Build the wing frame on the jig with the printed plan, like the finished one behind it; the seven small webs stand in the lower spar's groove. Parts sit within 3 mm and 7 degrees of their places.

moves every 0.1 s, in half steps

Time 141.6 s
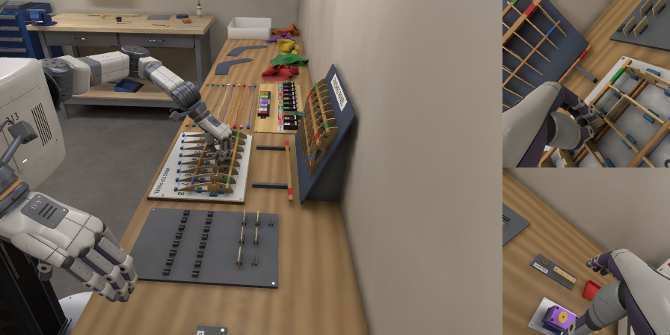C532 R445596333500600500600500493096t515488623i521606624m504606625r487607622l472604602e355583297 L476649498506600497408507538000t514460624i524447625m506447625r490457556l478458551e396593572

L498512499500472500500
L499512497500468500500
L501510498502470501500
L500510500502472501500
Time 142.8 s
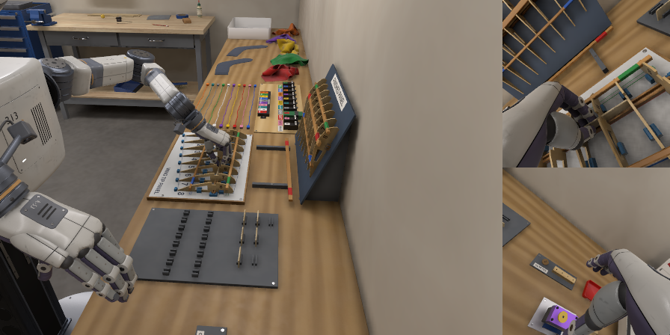C532 R445596333500600500600500493096t515488623i521606624m504606625r487607622l472604602e355582297 L475654498507600500401507507000t514460624i524447625m506447625r490457556l478458551e401596569

Lt501490497i499506498m500505498
Lt500497499i500502499m500502499
Lt500501500i500499500m500499500
Lt500503500i500497500m500497500
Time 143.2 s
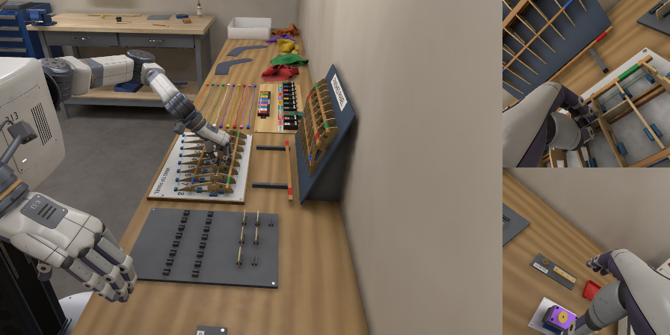C532 R445596333500600500600500493096t515488623i521606624m504606625r487607622l472604602e355582297 L475654498507600500401507507000t514462624i524447625m506447625r490457556l478458551e401596569

Lt500504500i500495500m500495500
hold
Lt500501500i500497500m500497500r500501502l500501502
Lt501500500i500498500m500498500r500501504l500501503
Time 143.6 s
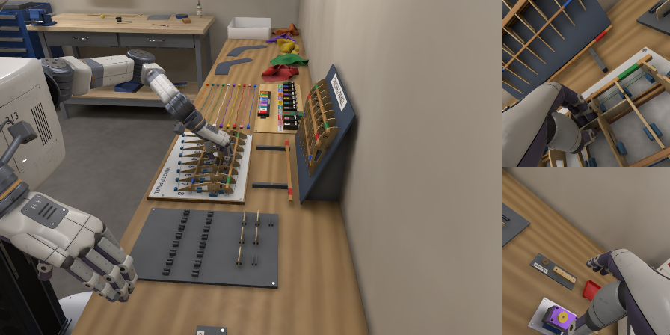C532 R445596333500600500600500493096t515488623i521606624m504606625r487607622l472604602e355583297 L475655498507600500401507507008t514466624i524442625m506442625r490458556l478459551e401596569

L500498500t501500500r501503505l501503504
L500490500r500501506l501501505
L500478500
L501456498r500499503l500500503
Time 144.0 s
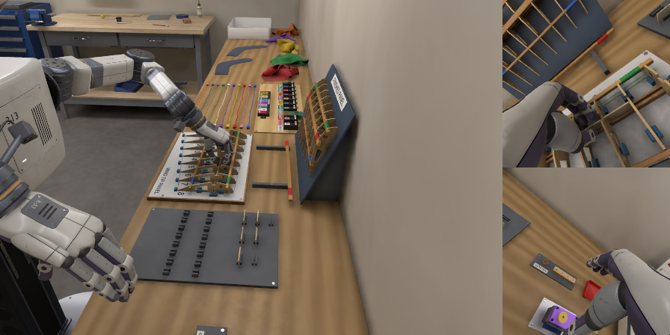C532 R445596333500600500600500493096t515488623i521606624m504606625r487607622l472604602e355582297 L475651498507600499401507507009t515465624i524441625m506441625r490460564l478460557e400596569

L501442494r500500502
L505444478r500500502l500500502
L514458460
L525476435l501500501
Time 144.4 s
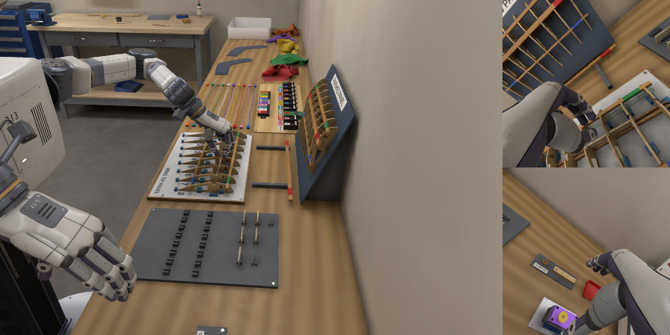C532 R445596333500600499600500493096t515488623i521606624m504606625r487607622l472604602e355582297 L477641494507600499401507507009t515465624i524441625m506441625r490459566l478461559e404594567

L533492414
L537500400e589510426
L537500396499500502500
L535500395
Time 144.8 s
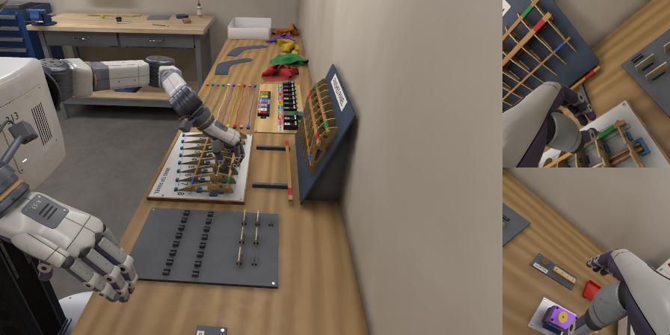C532 R445596333500600499600500493096t515488623i521606624m504606625r487607622l472604602e355583297 L484640474506600499400506507009t515465624i524441625m506441625r490459566l479461560e422596553

L535500395
L537502396
L537500394500498500500e558500401
L537500394
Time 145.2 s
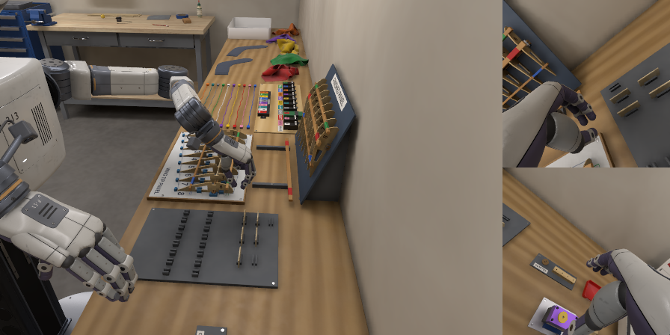C532 R445596333500600499600500493096t515488623i521606624m504606625r487607622l472604602e355583297 L493640449505600499400505507009t515465624i524441625m506441625r490459566l479461560e436598532

L536500398
L534502397
L536502398500500500500
L533506409e518496403
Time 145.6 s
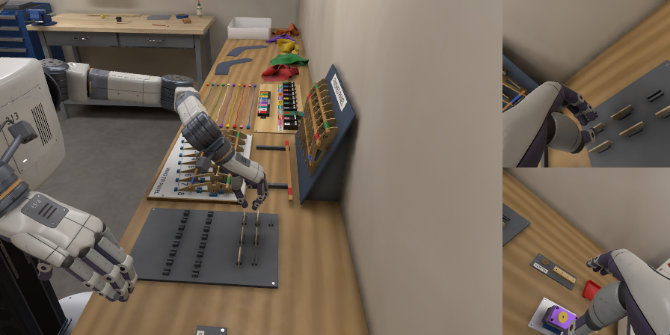C532 R445596333500600499600500493096t515488623i521606624m504606625r487607622l472604602e355583297 L501641427504600500400504506009t515465624i524441625m506441625r490459566l479461560e444599510

L526514424e510496421
L518530451
L509546476
L503544493
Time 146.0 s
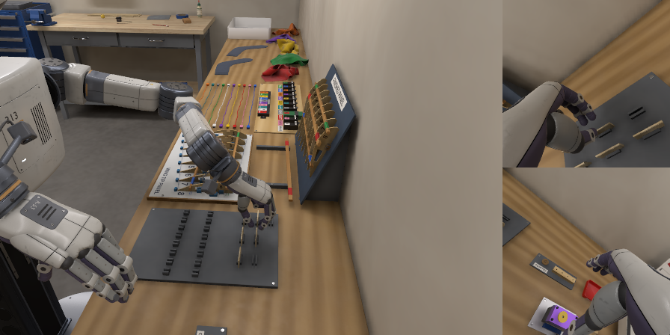C532 R445596333500600500600500493096t515488623i521606624m504606625r487607622l472604602e355582297 L504648418505600500400505507009t515465624i524441625m506441625r490459566l479461560e445600497

L501530498
L500514500
hold
hold
hold
